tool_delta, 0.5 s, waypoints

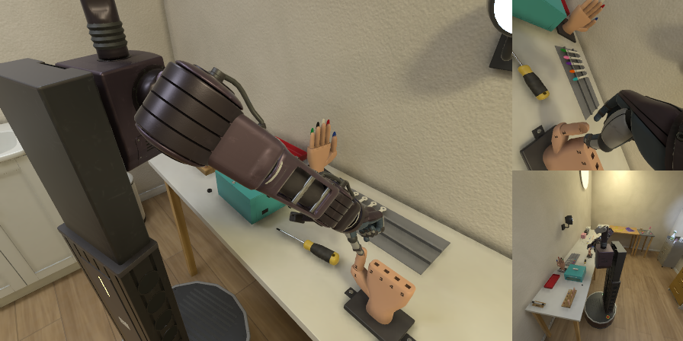R 201 466 414, 32 94 -15, 57 -6 82, 14, tips 13 20 105, 13 58 105, 5 36 62, -8 34 54, -18 32 48. Base. Camera 644, -2 56 83, 100 4 0

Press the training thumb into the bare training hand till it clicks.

R498503503517508530499t500500500i500500500m500500500r500500500l500501502 B500500500
